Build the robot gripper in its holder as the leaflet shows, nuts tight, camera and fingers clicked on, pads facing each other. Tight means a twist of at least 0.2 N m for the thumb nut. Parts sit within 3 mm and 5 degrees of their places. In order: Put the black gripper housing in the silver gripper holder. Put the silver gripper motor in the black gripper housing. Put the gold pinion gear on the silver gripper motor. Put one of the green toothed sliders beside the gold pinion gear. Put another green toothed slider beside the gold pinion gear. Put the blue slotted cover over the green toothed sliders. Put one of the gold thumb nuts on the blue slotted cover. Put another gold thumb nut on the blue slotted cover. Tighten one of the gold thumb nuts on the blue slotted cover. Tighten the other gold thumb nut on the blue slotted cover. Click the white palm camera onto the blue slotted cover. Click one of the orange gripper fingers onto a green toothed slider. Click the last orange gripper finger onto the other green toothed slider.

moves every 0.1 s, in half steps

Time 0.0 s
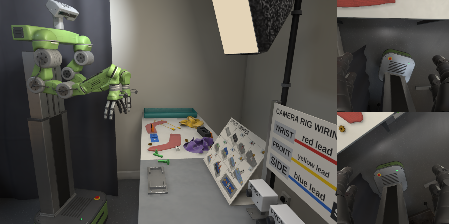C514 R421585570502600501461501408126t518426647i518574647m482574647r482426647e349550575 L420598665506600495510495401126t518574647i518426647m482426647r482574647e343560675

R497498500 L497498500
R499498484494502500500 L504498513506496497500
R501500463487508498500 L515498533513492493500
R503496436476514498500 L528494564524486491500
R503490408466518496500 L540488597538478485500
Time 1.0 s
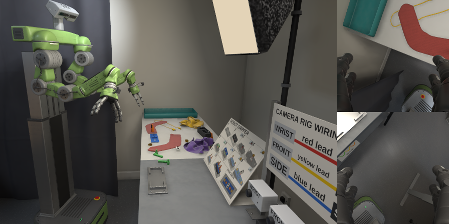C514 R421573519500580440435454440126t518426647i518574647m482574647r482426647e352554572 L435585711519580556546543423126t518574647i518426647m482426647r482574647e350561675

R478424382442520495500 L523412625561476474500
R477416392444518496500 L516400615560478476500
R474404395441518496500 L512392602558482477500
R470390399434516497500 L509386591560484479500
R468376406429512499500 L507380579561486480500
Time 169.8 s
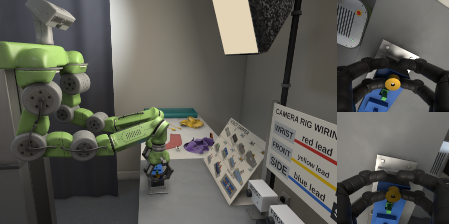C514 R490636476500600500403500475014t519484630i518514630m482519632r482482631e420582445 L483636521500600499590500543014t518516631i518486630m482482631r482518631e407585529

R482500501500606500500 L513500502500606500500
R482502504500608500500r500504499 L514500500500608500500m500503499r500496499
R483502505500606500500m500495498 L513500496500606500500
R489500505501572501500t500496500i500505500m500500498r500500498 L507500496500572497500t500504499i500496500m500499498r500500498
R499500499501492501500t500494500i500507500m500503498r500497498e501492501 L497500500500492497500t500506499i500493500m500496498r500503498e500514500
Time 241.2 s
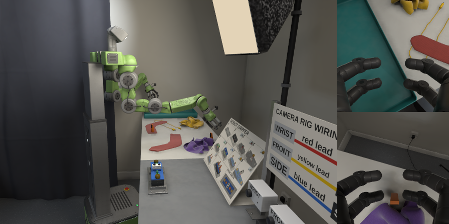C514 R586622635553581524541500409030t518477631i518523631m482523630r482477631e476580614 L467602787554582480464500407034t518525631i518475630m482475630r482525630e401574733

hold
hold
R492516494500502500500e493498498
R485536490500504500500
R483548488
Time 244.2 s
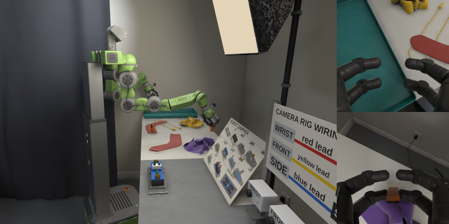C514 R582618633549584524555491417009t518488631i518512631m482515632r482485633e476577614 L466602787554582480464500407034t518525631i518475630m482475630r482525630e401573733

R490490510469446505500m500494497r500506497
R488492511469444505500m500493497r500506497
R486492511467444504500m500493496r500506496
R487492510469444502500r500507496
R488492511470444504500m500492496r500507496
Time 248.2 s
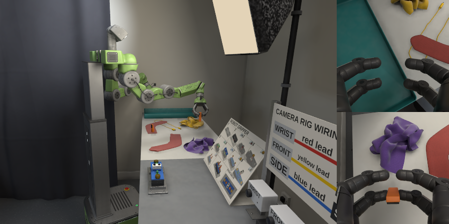C514 R560607654499582442400500501009t518488631i518513631m482514631r482486631e495561649 L466602787554582480464500407034t518525631i518475630m482475630r482525630e401573733

R497498497m500483490r500517490
hold
B496497497
Rr500518490 B489493493
Rm500482490 B480488488
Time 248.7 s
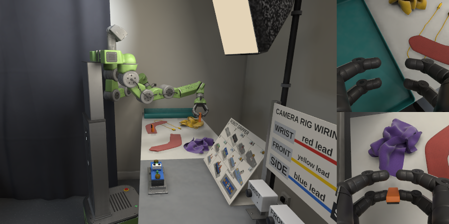C514 R559608649498581442400499503009t518488631i518513631m482514631r482486631e493560646 L467603784553582478463500407034t518525631i518475630m482475630r482525630e401573730

Rm500482489r500518489 B472483483
B464478478
B458474474
Rr500519489 B452471470
Rm500481489 B448468468
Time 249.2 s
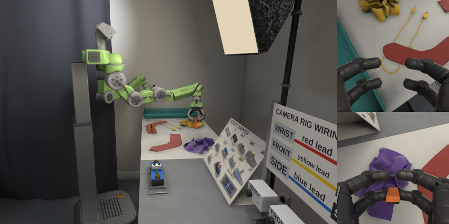C514 R545608610493582443401500512009t518488631i518513631m482514631r482486631e481560617 L466602753551582474454500411034t518525631i518475630m482475630r482525630e396573709

B444467466
Rm500481488r500519488 B442466464
B441465463
Rm500480488r500520488 B441464464
B442466465
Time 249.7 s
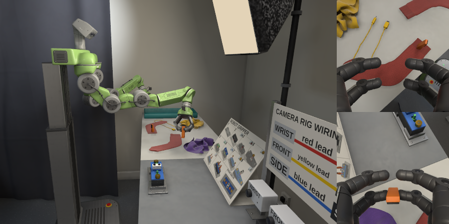C514 R519607558485582444403500526009t518488631i518513631m482514631r482486631e457560574 L460602711547582467443500418034t518525631i518475630m482475630r482525630e385573677

B445467466
Rm500480487r500520487 B449469468
B454472471
Rr500521487 B460476475
Rm500479487 B467480480
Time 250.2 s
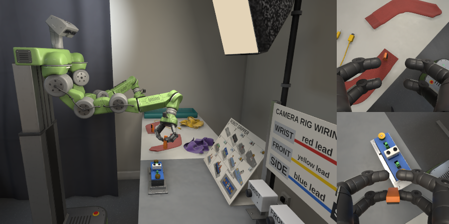C514 R493607519479582447407500536009t518488631i518513631m482514631r482486631e433560541 L451602677544582462434500425034t518525631i518475630m482475630r482525630e373573651

B475484484
B483489489
Rm500479486r500521486 B491494494
hold
Rm500478486r500522486
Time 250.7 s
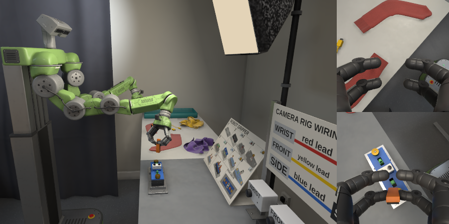C514 R486607510478582447408500539009t518488631i518513631m482514631r482486631e424560531 L449602669542582461432500427034t518525631i518475630m482475630r482525630e369573643

hold
hold
Rr500522485
Rm500478485
Rm500477485r500523485
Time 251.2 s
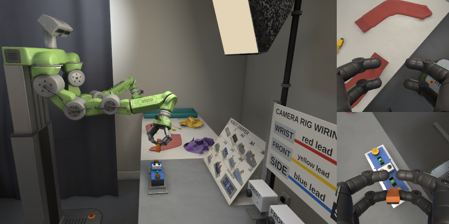C514 R486607511478582447408500539009t518488631i518513631m482514631r482486631e424560531 L449602669543582461432500427034t518525631i518475630m482475630r482525630e368573643

hold
hold
R497498500502508496500
R497498497504520493500m500477484r500523484
R496498496506530489500
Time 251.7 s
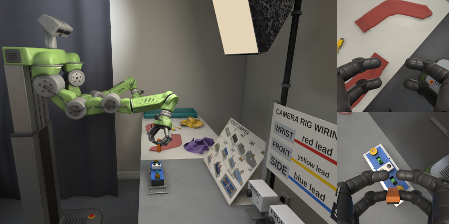C514 R487607511475583451412502548009t518488631i518513631m482514631r482486631e425558530 L449602670542582461432500427034t518525631i518475630m482475630r482525630e368573643

R496498496507536487500m500476484r500524484
R497498494509546483500e513474479
R497496494510554482500e512484475
R497498494512556480500
R497498494512556480500m500476483r500524483e501490472
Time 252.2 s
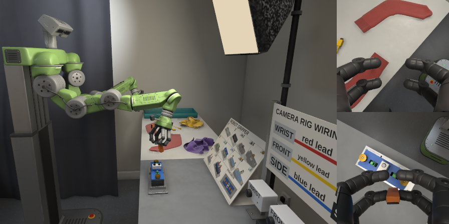C514 R486608510471591471444508582009t518488631i518513631m482514631r482486631e427552524 L449602669542582461432500427034t518525631i518475630m482475630r482525630e368573643

R496496493510558482500e499496470
R494498494510560485500m500475483e499500470
R494500494510560490500r500525483e502498470
R497498494511560495500e505496470
R497498494513562496500e503496469
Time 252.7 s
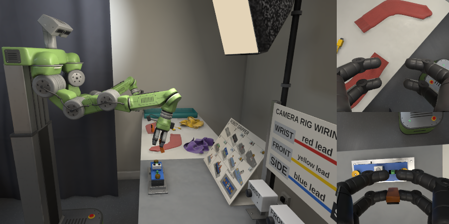C514 R486608510472596494492504600009t518488631i518513631m482514631r482486631e426552516 L449602669542582461432500427034t518525631i518475630m482475630r482525630e368573643

R496500496511562497500m500475482r500525482
R494500494511560497500e495504472
R494498494513560499500m500474482e491518470 Le504502502
R494498494513562502500r500526482e492518472 Le504498502
R496498496513562505500e492508472
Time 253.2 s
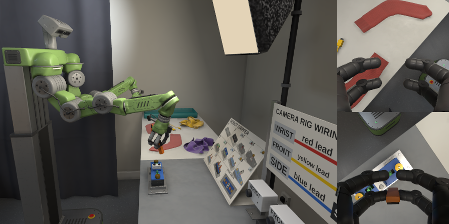C514 R486608509477595520548494587009t518488631i518513631m482514631r482486631e424553508 L449602669542582461432500427034t518525631i518475630m482475630r482525630e369573643

R496500496514560509500r500526481e495506472
R496502496515558513500m500474481e498508472
R496500496515558516500e496514473 Le503500500
R496500496517558517500e491516473
R496500496517554514500e486522477 L497498500e503498500
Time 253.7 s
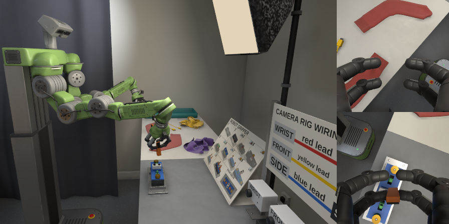C514 R486608509484587546590494543009t518488631i518513631m482514631r482486631e422556501 L449602669542582461432500427034t518525631i518475630m482475630r482525630e368573643

R493502496515550513500r500527480 Le501502501
R494506497514544512500m500473481
R496516498510536510500
R496532498506520506500
R497544500
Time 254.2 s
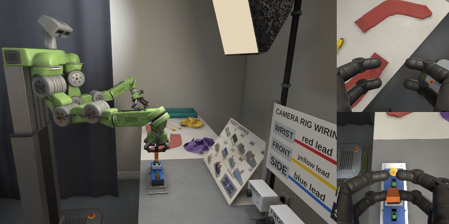C514 R485613509493582557599500513009t518488631i518513631m482514631r482486631e417562498 L449602669542582461432500427034t518525631i518475630m482475630r482525630e368573643

R497530500
R497510500m500473480
hold
R496498501500502500500
hold
